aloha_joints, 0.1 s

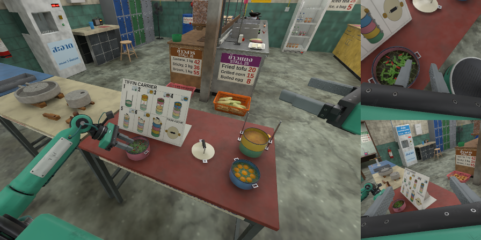R joints 45 32 -9 137 -115 69 16, 508 -125 484, 63 78 -7, 78 -63 -1, 110. L joints -2 51 12 110 -89 80 -51, 505 393 121, 34 -65 -68, -88 -47 0, 35. Torso joints 592. Base. Camera 135 29 644, 73 25 -63, 32 -95 0
[-0.040, 0.882, 0.217, 1.918, -1.554, 1.390, -0.886, 0.32, 0.788, 0.559, -0.163, 2.387, -2.009, 1.200, 0.273, 1.00, 0.592, 0.000, 0.000, 0.000]

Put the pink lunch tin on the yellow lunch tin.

[-0.041, 0.837, 0.157, 1.900, -1.614, 1.342, -0.906, 0.32, 0.788, 0.559, -0.163, 2.387, -2.009, 1.200, 0.273, 1.00, 0.592, 0.000, 0.000, 0.000]
